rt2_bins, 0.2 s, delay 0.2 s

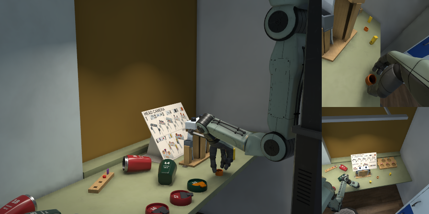R 471 -38 818, 0 0 -100, 26 -97 0, 50, tips 19 22 149, 31 91 150, 8 91 150, -13 48 80. Base. Camera -663 826 1327, 89 -44 -16, -44 -90 -1

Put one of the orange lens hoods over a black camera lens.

0 128 128 124 128 128 128 171 128 133 128 128 125 128 128 124 128 128 128 128 128 128 128
